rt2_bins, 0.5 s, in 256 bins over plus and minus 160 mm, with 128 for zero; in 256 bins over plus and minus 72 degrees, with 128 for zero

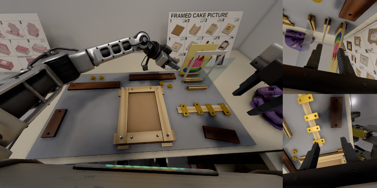R 254 -263 203, 1 0 -100, -100 -9 -1, 48. L 519 -153 119, 8 -84 -54, 100 10 -1, 34. Base. Head 2 53. Camera 114 3 406, 60 2 -80, 4 -100 0

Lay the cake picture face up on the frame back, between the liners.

0 128 128 128 128 128 128 143 156 116 132 117 126 128 175 128 128 128 128 128
